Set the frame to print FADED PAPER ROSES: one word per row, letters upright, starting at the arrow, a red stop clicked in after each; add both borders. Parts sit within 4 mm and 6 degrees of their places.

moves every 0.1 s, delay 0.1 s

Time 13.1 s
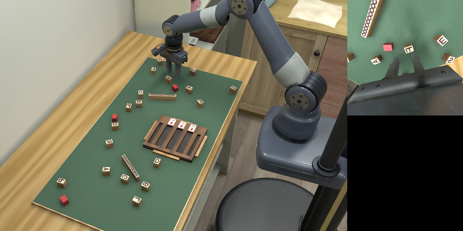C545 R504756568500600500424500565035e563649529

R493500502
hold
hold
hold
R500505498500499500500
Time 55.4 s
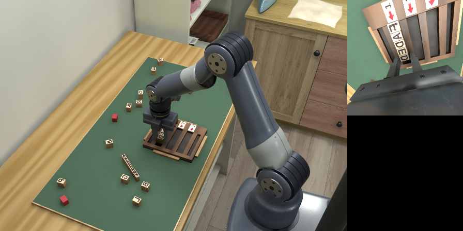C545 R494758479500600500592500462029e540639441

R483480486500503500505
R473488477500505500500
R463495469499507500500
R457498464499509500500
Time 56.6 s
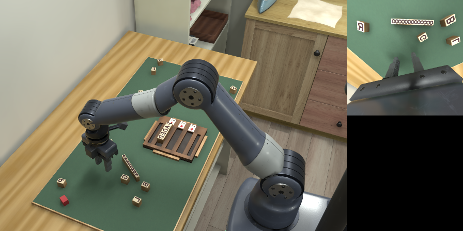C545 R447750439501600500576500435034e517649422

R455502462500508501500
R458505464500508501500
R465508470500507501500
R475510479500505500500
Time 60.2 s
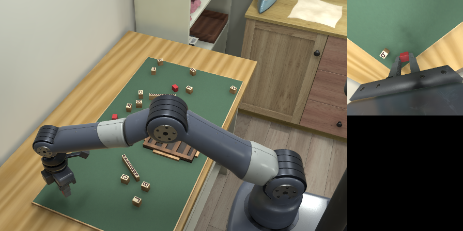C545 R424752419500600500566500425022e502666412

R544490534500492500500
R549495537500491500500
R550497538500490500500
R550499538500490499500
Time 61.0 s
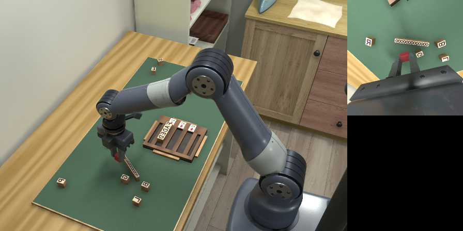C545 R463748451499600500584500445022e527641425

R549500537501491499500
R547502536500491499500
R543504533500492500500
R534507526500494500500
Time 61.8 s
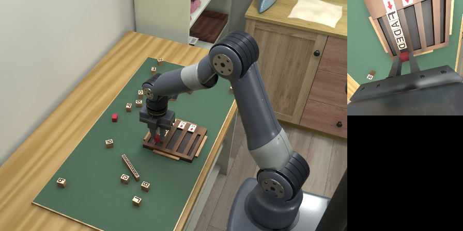C545 R492753474500600500592500462022e541636436

R500505500
R500502500
hold
hold
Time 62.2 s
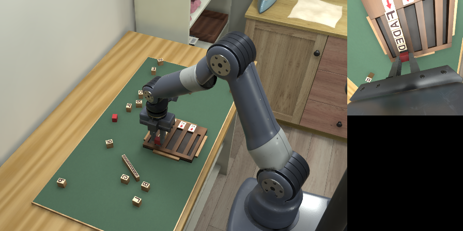C545 R492755473500600500592500462022e540637437

hold
hold
hold
R501500499
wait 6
R501501503
R502503505
R502504504
R501503501
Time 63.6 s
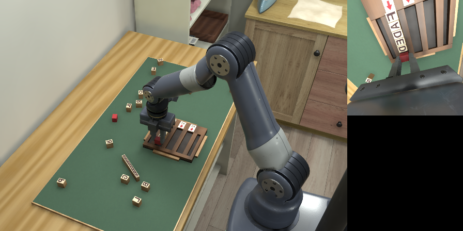C545 R492756475500600500592500462022e540637438

R500505500
R501507499
R501508500
R501508500
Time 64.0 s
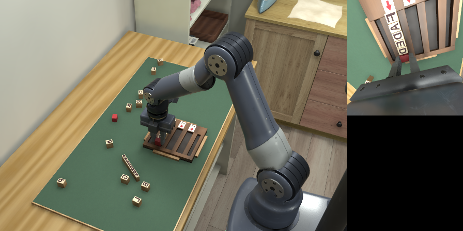C545 R492758475500600500592500462022e539639439

R500505500
hold
hold
R500504500
R500506500
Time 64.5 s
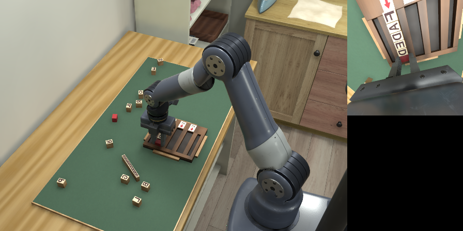C545 R492760475500600500592500462022e538639440

R500509500
R500511500
hold
hold
R500506500
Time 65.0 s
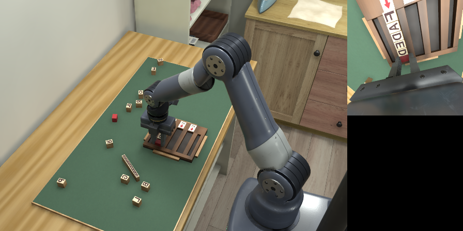C545 R492760475500600500592500462022e537640440

R500501500
R500498500
R500497500
hold
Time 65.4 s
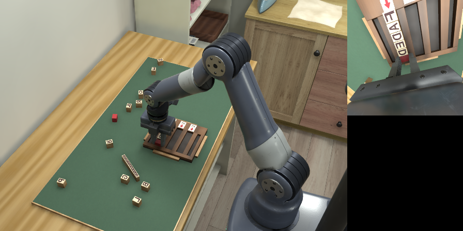C545 R492760475500600500592500462022e538640440

R501497500
hold
hold
hold
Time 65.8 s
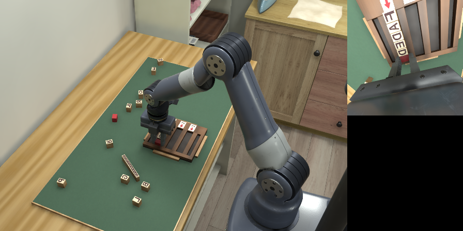C545 R492760475500600500592500462022e538639440

R501500500
R501502500500500500510
R501502500500500500507
hold
hold
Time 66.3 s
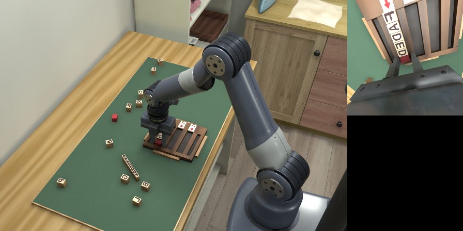C545 R492760475500600500592500462029e538639440

R500498499
R500492499
R500486499
R495480497500499500500
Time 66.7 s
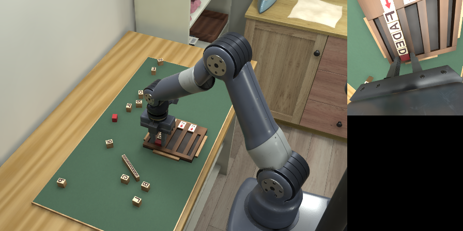C545 R492758475500600500592500462029e538639439

R487478492500499500505
R474484485500499500500
R461492479500499500500
R451497473500498500500
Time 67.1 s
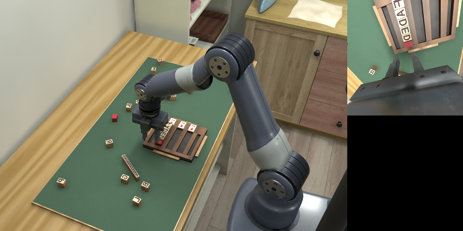C545 R484751470500600500593500463034e539637435

R446499470500498500500
R443500469500498500500
R444500469500498500500
R444499469500498501500
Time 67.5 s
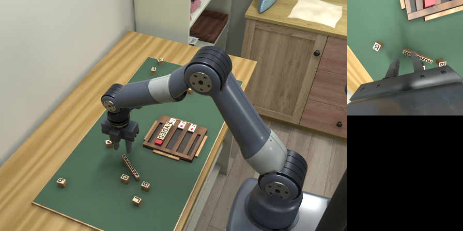C545 R460750457501600501594500466034e526643430

R443499469500498501500
R444500470499498501500
R444502469499498501500
R447504471500498501500
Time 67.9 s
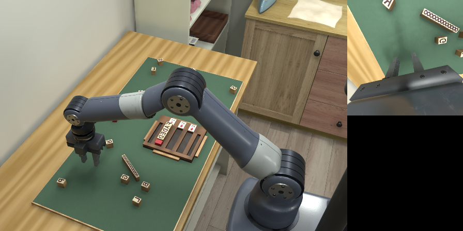C545 R435751443500600500595500469034e512655425

R452506474500498500500
R463507480
R474508486500499501500
R487506494
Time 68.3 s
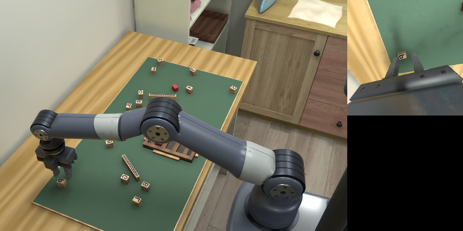C545 R416754432501600500596499471034e498675420

R496504499
R500501501
hold
hold
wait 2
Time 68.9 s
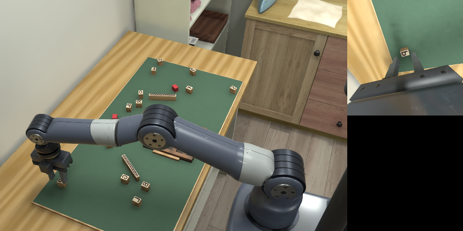C545 R414756431500600500596500472034e496680419

R502499501
hold
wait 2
R502504502
R504510503
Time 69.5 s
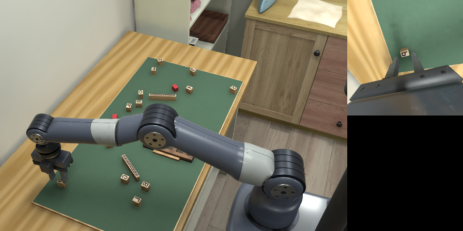C545 R414756431500600500596500472034e496680419

R503514502
R502512500
R501507500
hold
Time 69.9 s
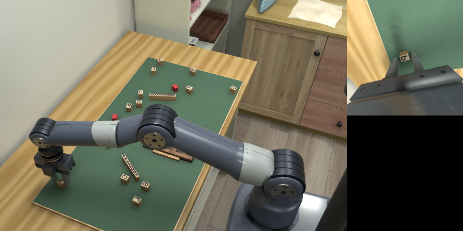C545 R415761432500600500596500472034e496681420

hold
R501499500500499500475
hold
hold
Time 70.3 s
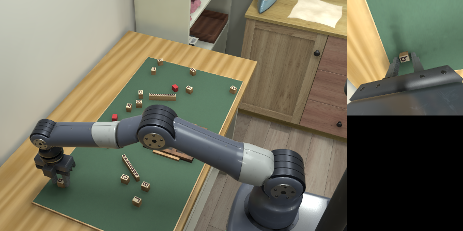C545 R415762432500600500596500472034e496681420

hold
hold
hold
R501495501
R502489501
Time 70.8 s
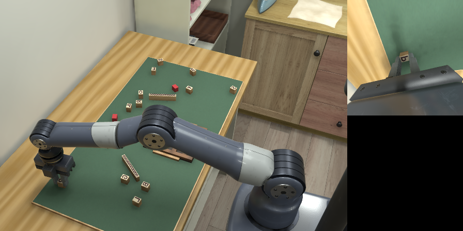C545 R415762432500600500596500472022e496681420

R503482501
R506478503
R515476509500501500500
R527477516
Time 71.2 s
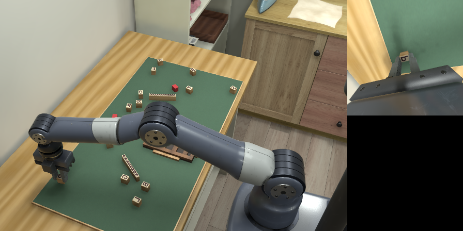C545 R416755432500600500596500472022e497677420

R540483524500501500500
R551490530500502500500
R556495533
R558497534500502500500
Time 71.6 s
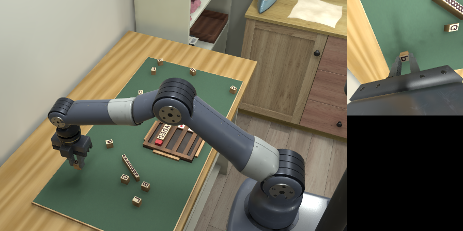C545 R431748442500600500595500470022e509659424

R557499533
R557500534500502499500
R557500534
R558499534500502499500
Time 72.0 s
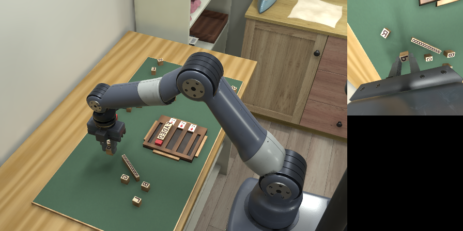C545 R456748457500600500595501468022e523646430

R558499534500502500500
R557500533500502500500
R557500533
R556499533500502499500
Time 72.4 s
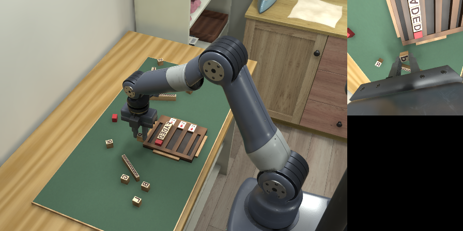C545 R480748472499600500594501465022e537638435

R553501532
R550504530501501499500
R539507523501501499500
R526509515500501500500
